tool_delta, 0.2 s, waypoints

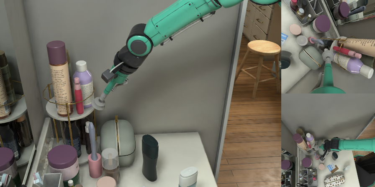R -128 565 851, -48 85 21, -78 -52 35, 40. Camera 817, 0 53 85, 100 0 0

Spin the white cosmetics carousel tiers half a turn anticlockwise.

R550517511499494511500
